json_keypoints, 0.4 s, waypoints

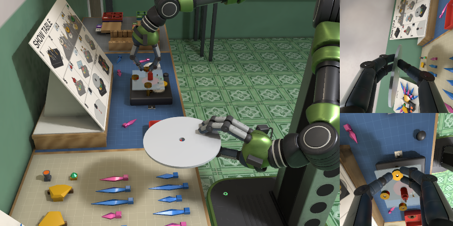R 499 -185 80, 0 0 -100, -100 7 0, 14, tips 0 -16 144, 12 15 146, -12 15 146. L 384 336 177, 88 -45 17, 15 -8 -98, 0, tips 0 9 144, 12 -7 146, -12 -6 146. Base. Camera 528 928 625, -9 -83 -56, -100 9 2
{"right": {"points": [499.3, -185.7, 200.1, 516.2, -186.6, 80.0, 481.8, -184.3, 80.1], "thumb": [0.0, -16.3, 144.5], "index": [11.5, 15.4, 146.5], "middle": [-11.5, 15.2, 146.2]}, "left": {"points": [279.1, 389.9, 156.3, 385.7, 334.9, 167.2, 382.6, 336.5, 186.9], "thumb": [0.0, 8.7, 143.8], "index": [11.5, -7.2, 145.6], "middle": [-11.5, -6.4, 145.6]}, "base": [0.0, 0.0, 0.000]}

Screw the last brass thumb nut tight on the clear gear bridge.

{"right": {"points": [498.1, -186.2, 200.3, 504.9, -192.6, 80.2, 490.2, -179.1, 80.4], "thumb": [0.0, 0.6, 137.6], "index": [11.5, 1.9, 141.2], "middle": [-11.5, 3.1, 141.5]}, "left": {"points": [279.2, 389.8, 156.3, 385.8, 334.7, 167.4, 382.7, 336.4, 187.0], "thumb": [0.0, -16.3, 129.8], "index": [11.5, 18.9, 129.5], "middle": [-11.5, 16.6, 132.6]}, "base": [-0.1, 0.0, 0.000]}
